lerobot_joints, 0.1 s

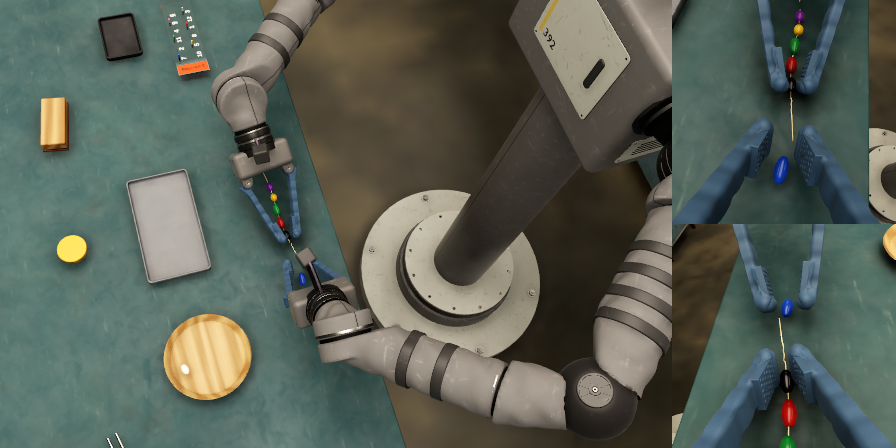R joints 53 26 -67 74 -85 66 -92, 557 37 22, -9 85 -52, 99 11 0, 9. L joints 80 44 -104 87 -65 51 -86, 559 108 35, 0 -70 -72, -100 0 0, 20. Camera 752 478 1203, -22 -34 -92, -94 33 10
{"right_j1.pos": 52.8, "right_j2.pos": 26.4, "right_j3.pos": -67.4, "right_j4.pos": 74.1, "right_j5.pos": -85.2, "right_j6.pos": 66.1, "right_j7.pos": -92.3, "right_grip.pos": 7, "left_j1.pos": 80.1, "left_j2.pos": 44.3, "left_j3.pos": -104.3, "left_j4.pos": 86.8, "left_j5.pos": -64.6, "left_j6.pos": 51.4, "left_j7.pos": -85.5, "left_grip.pos": 16}

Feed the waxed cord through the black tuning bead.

{"right_j1.pos": 52.6, "right_j2.pos": 26.2, "right_j3.pos": -67.4, "right_j4.pos": 73.6, "right_j5.pos": -85.1, "right_j6.pos": 66.1, "right_j7.pos": -92.7, "right_grip.pos": 21, "left_j1.pos": 82.9, "left_j2.pos": 41.1, "left_j3.pos": -104.3, "left_j4.pos": 78.4, "left_j5.pos": -64.5, "left_j6.pos": 60.4, "left_j7.pos": -89.8, "left_grip.pos": 16}
